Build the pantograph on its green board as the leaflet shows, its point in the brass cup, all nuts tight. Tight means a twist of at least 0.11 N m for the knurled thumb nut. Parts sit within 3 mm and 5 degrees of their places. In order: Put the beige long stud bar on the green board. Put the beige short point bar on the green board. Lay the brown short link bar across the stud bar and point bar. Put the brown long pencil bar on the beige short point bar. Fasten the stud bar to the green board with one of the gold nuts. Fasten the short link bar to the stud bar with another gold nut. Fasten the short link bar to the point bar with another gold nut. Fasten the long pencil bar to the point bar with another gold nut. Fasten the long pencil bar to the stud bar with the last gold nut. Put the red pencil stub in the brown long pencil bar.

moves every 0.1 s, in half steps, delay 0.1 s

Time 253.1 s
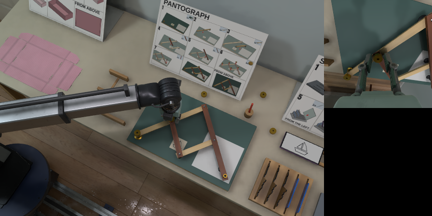C566 R495792366500600500600500497033e470735363

R500500500500336500500
R500500500500336500500
R500500500500336500500
R500500500500336500500
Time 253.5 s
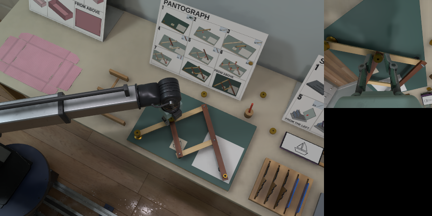C566 R495792366500600500565500576033e470735363

R500500500500336500500
R500500500500336500500
R500500500500336500500
R500500500500336500500
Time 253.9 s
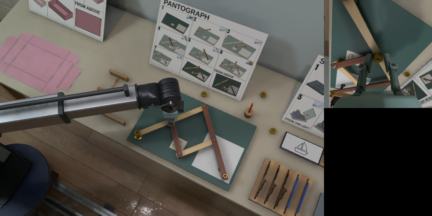C566 R495792366500600500480500598033e470735363

R500500500500336500500
R500500500500336500500
R500500500500336500500
R500500500500336500500
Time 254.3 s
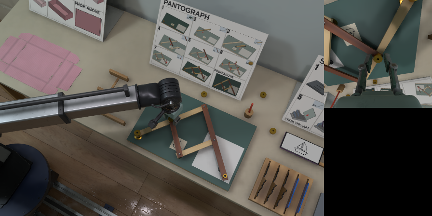C566 R495792366500600500411500546033e470735363

R500500500500336500500
R500500500500336500500
R500500500501336499500
R500502500501346499467
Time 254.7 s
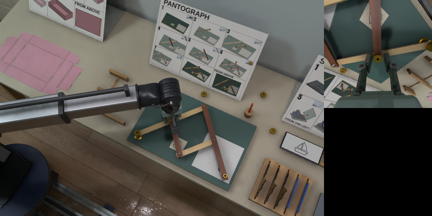C566 R495792366500600500409500459033e470735363

R500502500501386499500
R500502500499442499500
R500502500499522499500
R500502500500588500500
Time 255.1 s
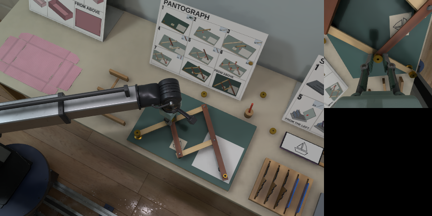C566 R495792366500600500445500416023e470735363

R500502500500632500500
R500502500501654501500
R500502500500660500500
R500500500500662500500
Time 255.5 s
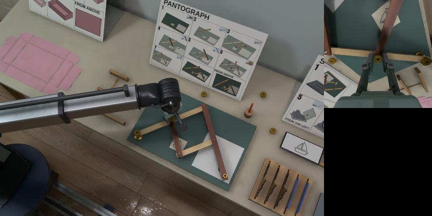C566 R495792366500600500405500470022e470735363

R500500500500664500500
R500500500501664501500
R500500500501664501500
R500500500501664501500
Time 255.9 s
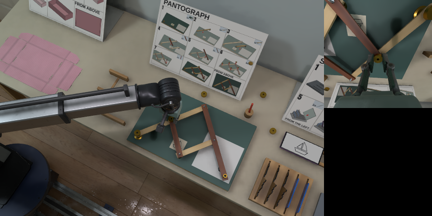C566 R495792366500600500411500546022e470735363

R500500500500664500500
R500500500500664500500
R500500500500664500500
R500500500500664500500
